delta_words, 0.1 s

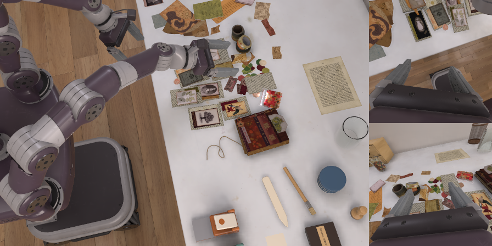R 49 1072 657, 88 43 19, 22 -1 -98, 87. L -250 1071 701, 40 90 -16, -30 -4 -95, 94. Camera 1142, -8 92 38, 100 8 0

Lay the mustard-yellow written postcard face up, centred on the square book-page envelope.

R left 14 up 34 near 19 tipaway 0 open 6 L right 0 tipaway 0
